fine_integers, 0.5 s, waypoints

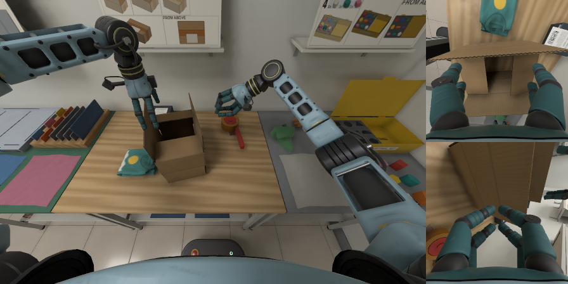R 586 -25 268, 0 76 -64, -1 64 76, 3, tips 19 -10 131, 19 10 131, -19 10 131, -19 -10 131. L 521 217 310, 1 0 -100, 98 20 1, 112, tips 19 66 131, 19 -66 131, -19 -66 131, -19 66 131. Base. Head 0 52. Camera 130 0 637, 62 0 -79, 0 -100 0
58603,-2535,26842,-78,28464,13238,306,1901,-958,13091,1857,967,13129,-1857,970,13145,-1857,-1013,13091,52093,21653,30973,19822,24273,24,11170,1910,6600,13060,1857,-6618,13096,-1857,-6611,13064,-1857,6571,13078,0,0,0,10,9001

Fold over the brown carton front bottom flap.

58415,-3852,27339,-46,28227,13786,292,1905,-938,13084,1857,953,13131,-1857,932,13072,-1857,-1018,13108,51534,24669,30647,19147,24957,6,11170,1908,6616,13054,1857,-6639,13055,-1857,-6620,13056,-1857,6557,13155,-2,22,1,12,9003
